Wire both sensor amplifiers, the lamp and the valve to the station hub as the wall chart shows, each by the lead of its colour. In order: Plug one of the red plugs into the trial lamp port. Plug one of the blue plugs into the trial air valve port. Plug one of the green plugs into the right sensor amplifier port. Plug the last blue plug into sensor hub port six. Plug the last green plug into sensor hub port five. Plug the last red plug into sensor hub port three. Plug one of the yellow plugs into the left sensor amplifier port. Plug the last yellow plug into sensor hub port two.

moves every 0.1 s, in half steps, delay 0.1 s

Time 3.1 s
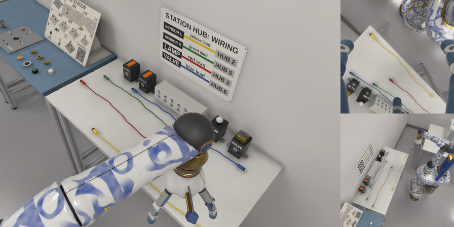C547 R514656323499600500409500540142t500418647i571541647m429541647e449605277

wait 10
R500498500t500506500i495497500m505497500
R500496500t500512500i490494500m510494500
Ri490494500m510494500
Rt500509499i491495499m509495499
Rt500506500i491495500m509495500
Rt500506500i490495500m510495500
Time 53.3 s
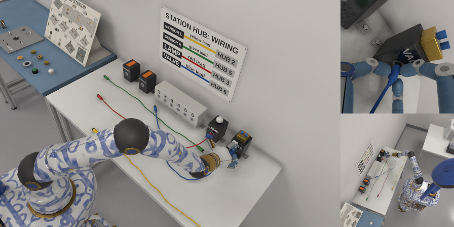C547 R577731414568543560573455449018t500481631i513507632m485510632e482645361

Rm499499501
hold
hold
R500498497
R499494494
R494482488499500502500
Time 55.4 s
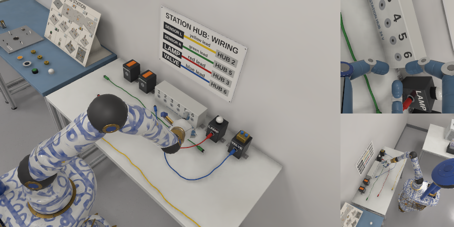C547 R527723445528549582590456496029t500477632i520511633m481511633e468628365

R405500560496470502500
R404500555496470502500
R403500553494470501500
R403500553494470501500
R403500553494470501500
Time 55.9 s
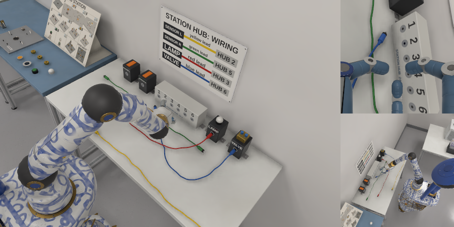C547 R501723460505553584588457522029t500477632i520511633m481511633e464625372

R403500553494472501500
R403498553493472500500
R402498555493470500500
R407502559493470500500
R412504565491472499500
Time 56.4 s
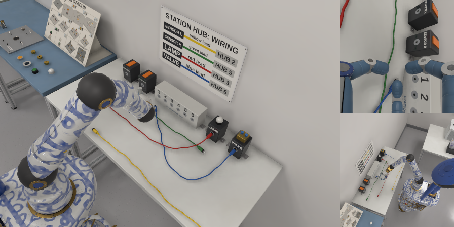C547 R475723474484558580579459546029t500477632i520511633m481511633e459623380

R420506573490472497500
R427506581488470496500
R433508587486470495500
R435510591486472492500
R434510593487474491500
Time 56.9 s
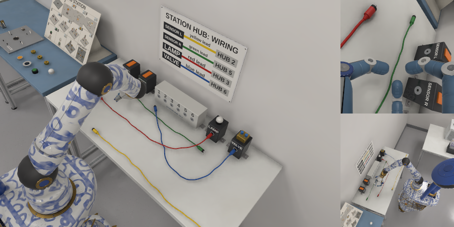C547 R454725494466567566562463569029t500477632i520511633m481511633e454627396

R434510593487472491500
R435510591487472491500
R435510591490474490500e459558581
R438514586490476490500e454564578
R444518578491478491500e443570577
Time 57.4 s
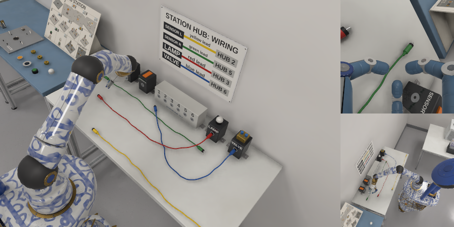C547 R437729518457577548539468587029t500477632i520511633m481511633e443638419

R452520564496482492500e445564564
R464520548499488494500e457556546
R479516527500494497500e476536527
R488514513e486518512
hold
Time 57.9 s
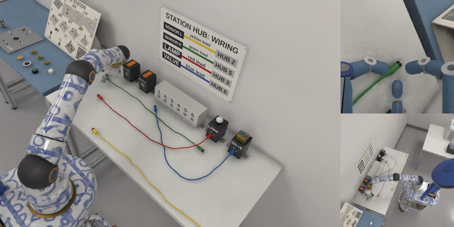C547 R427734530455581538526471592029t500477632i520511633m481511633e431654434

hold
hold
hold
R502500501
R502502501
R502506504
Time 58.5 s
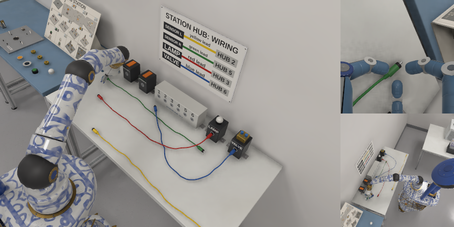C547 R427734531455581539526470592029t500477632i520511633m481511633e430655434

R501508506
R501508506
R501506506
R503506507
R503508507
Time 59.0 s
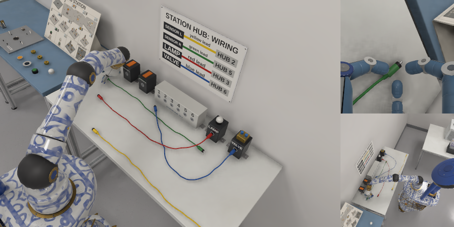C547 R427736532455581539526471592029t500477632i520511633m481511633e431658435

R501508506
R500508503
R500510503
R500512503
R499510502
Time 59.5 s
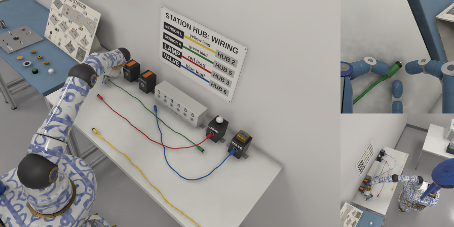C547 R427739533455581539526471592029t500477632i520511633m481511633e431661437

R497506500
R498504499
R500506500
R500506500
R500506500
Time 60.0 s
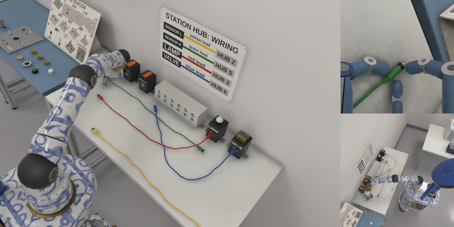C547 R427741534455581539526470592029t500478632i520511633m481511633e431662437

R500500500
Rt500499501
hold
hold
R500500500
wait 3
Rt500499501
hold
hold
R498502499t500505500i495498500m505497500
R498506499
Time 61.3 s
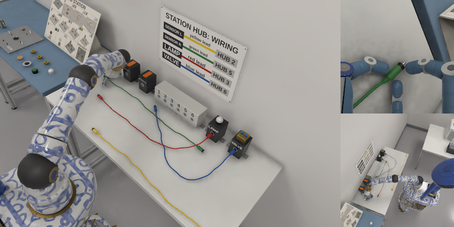C547 R427741534455581539526471592029t500478633i520511633m481511633e431662437

R498508499501498498500t500505500i495498500
Rt500504500i495497500m505497500
Rt500504500i496497500m505497500
R500508503i496497500m505497500
Rt500499500i495497500m500500499
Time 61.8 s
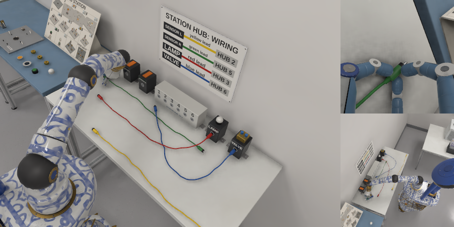C547 R427741533456581538526471592013t500485633i513507633m488508634e431662437

Rt500503498i495497497m505497496
R499506502500500500500i495497496
R500506500
R500498500i496498498m505496497
R502490501t500504497m505495496
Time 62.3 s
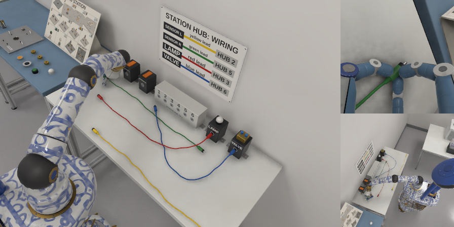C547 R427741533456581538526471592011t500485632i510505630m488508633e431662437

R500482500m506494495
R500476500t500505497m507493495
R500472500t500506496i498499499m507493494
R500472500i497499499m508492494
R500480500t500507495m508492492
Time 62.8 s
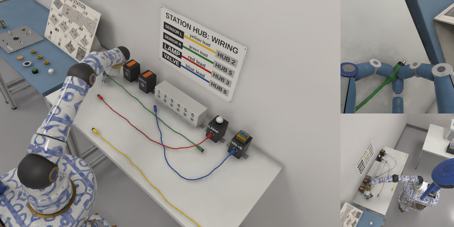C547 R427736533456581538526470592010t500485632i509505630m489508633e430660436

Rt500508495i496498498m509491492
hold
Rt500509494i496498498m510489490
R497496498502500501500
R487480491505500506500t500510493i496498499m511488489
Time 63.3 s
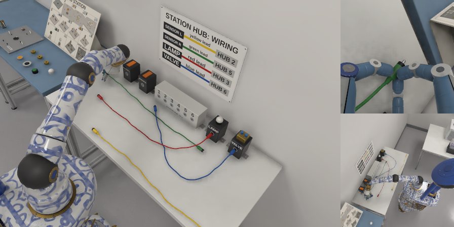C547 R427734533456581538526470592008t500484633i507504629m489508633e430659436

R475462480507500510500t500511492i496498499m511488488
R456444466511500513500m512487487
R438434456511502513500t500512491i495497498m513486486
R428430449509500511500e486410444
R427432448506500509500t500513490m514485485e485420442
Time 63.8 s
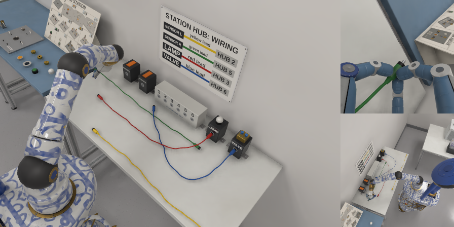C547 R416722526449573546530465589008t500484633i507504629m489507633e428643428

R427434448506500509500t500514489i494497497m514485483
R424434448506500509500m515484483
R424432448506500509500t500515488m516484482
R425434447506500509500t500516487i493496497m516483481
R425434447506498509500m517483480
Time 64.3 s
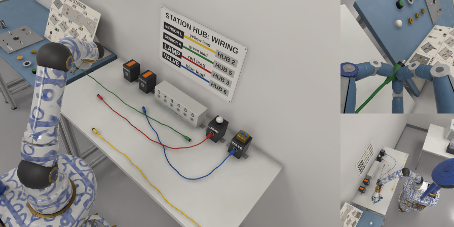C547 R396704512444566551533462586008t500484633i507504629m489507633e423624412

R426434449506498509500t500517486m517482479
R426434449506500509500t500517485i492496496m518482478
R424434448507500507500
R424434448507500507500i493496497
R427434448506500509500t500515488i497499501m515483482
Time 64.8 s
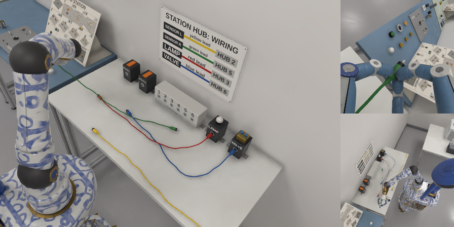C547 R377687498440558555537459583008t500485633i507504629m489507633e416612394

R431436446507502510500t500515487i498499501
R445444446507504510500m515482481
R501484464507510507500i498499501
R561526487504516505500
R594550506502518504500
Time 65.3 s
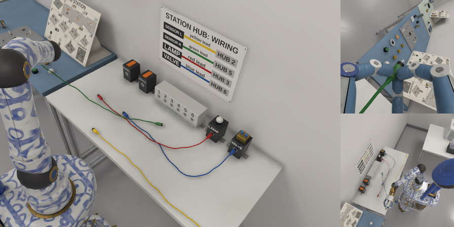C547 R368676487440550562545456578008t500485633i507504630m489507633e410606377

R598556511502516501500
R595558511502518501500
R595556511505522503500
R595556511508528506500
R592554512511532505500
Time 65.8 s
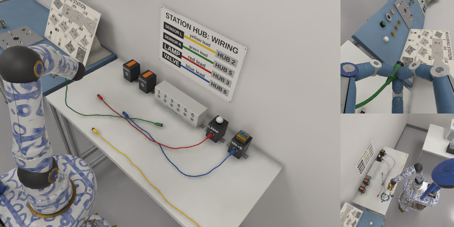C547 R393691490450546574559456567008t500485632i507504631m489507633e415607382

R586550510513536507500t500517485i496497499m517481478
R580546508515536506500t500518483i494496497m519481475
R577542509517536504500t499520482i492495496m521480473
R577542509515536503500t499519483m521480472
R576542510513538502500t499518484m520480473
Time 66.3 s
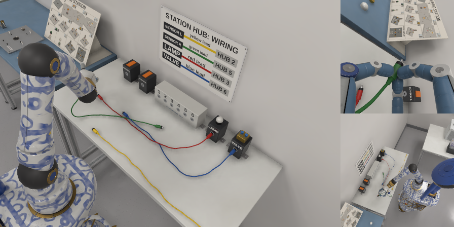C547 R416703493474534591579453540008t500485632i507505631m489507633e421612393

R572542510510538503500
R566538508504540501500
R560532509497540500500
R553526508493538500500
R547524509489538502500i493495496
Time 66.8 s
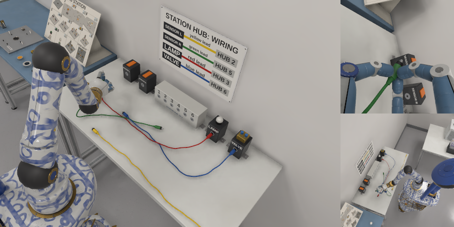C547 R435713495506530595587452509008t500485632i507504631m489507633e424619405

R545522510488538503500
R543520511487538505500
R546522511487538505500i494496497m520479472
R546522511487536505500
R543522511485536507500
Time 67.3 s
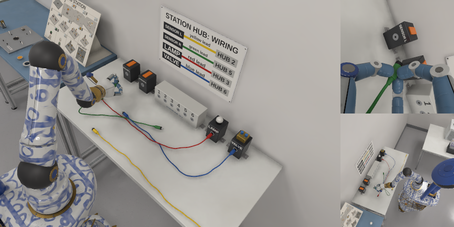C547 R449720497536541584588454485008t500485632i507504631m489507633e420621409

R543520511487538508500
R545522513489538509500
R547522514489536509500e469524530
R546526518490532510500t499518484i495497498m519479473
R543526523493528507500
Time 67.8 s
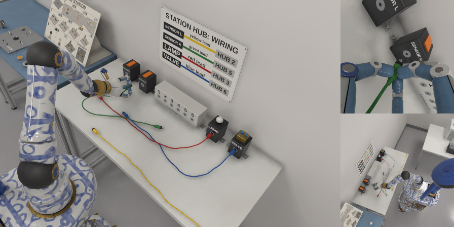C547 R463727499557553563582457462008t500486632i507504631m489507633e414625415

R535522523497518505500
R525516520498508503500
R512506511
R504500505t499515487i498498500m516482479
R499498502t499513489i499498500m515483482
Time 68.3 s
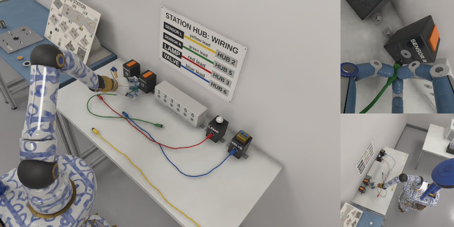C547 R470731503561557554579459454008t500486632i507504631m489507633e413632422

Rt499513489m516483480
Rt499515487
hold
hold
hold
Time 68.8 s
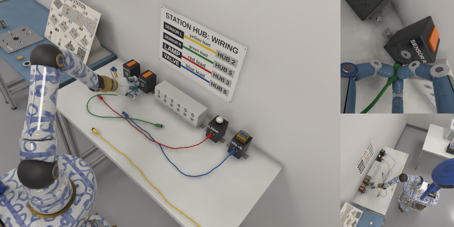C547 R470731503561557555579459454008t500485632i507504631m489507633e413632422

hold
hold
hold
R502498501500502500500
R505498503
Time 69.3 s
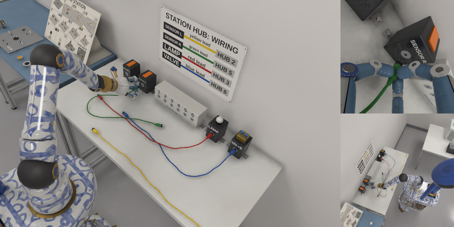C547 R470731503561557555579459454008t500485632i507504631m489507633e413632422

R505498506503502500500
R507498507503504500500
R508498506501504498500
R508498506501502498500
R509498509
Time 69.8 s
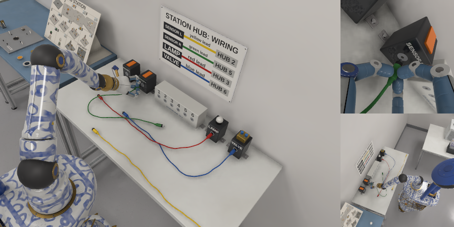C547 R472731505563556553577459452008t500485632i507504631m489507633e412633423

R509500509504500498500t499515488
R507500507506502495500
R507500507509500491500
R509500509509500491500t499516487i497497499m518481477
R509498509507500493500t499516486i495496497m520481475
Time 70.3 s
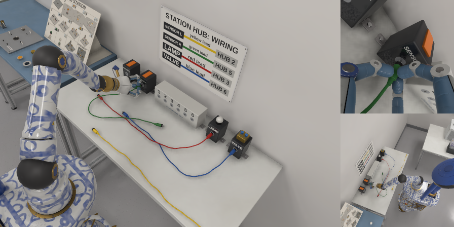C547 R473731507566551556575458450009t500485631i508505632m489507633e413635425

Rt499517486i492494495m520480474
R510498507t499517486m520481475
Rt499518486
Rt499518486i493495496
hold
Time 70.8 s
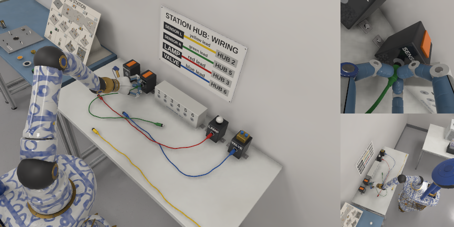C547 R474731507567548557575458449008t500485631i507504632m489507632e413636426

hold
hold
R505500503502498497500
R506502502505496493500t499517486i493496496m519480475
R507502500506492492500
R506504502507490490500
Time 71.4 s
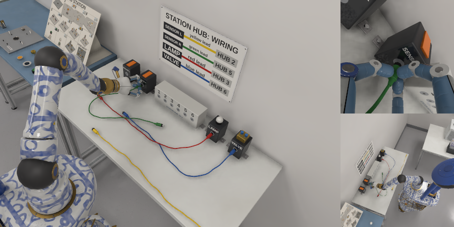C547 R474731507567546558574457449008t500485631i507504632m489507633e413637426

R508504503507490490500
R510502507505494493500
R512500511t499517486i494497497m519479475
R515500513
R515500513
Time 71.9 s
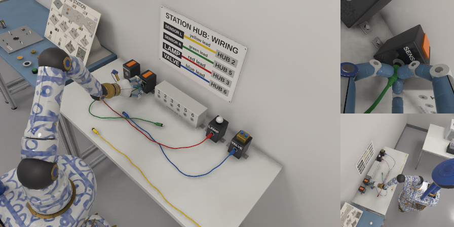C547 R474731507566540564575454452008t500485631i507504632m489507632e416638427

R515500513
Rt500516489i483490481m522487479
hold
R510500510501500498500
Ri484490483
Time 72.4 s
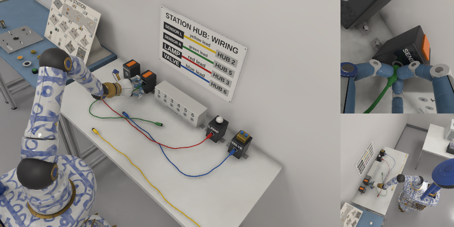C547 R475731508565540564575454452008t500485631i507504630m489507632e416639427

Rt500517488i485491485m522486479
R505500503
R503500500
R500500497
R496500495t500513491i488493490m517489485
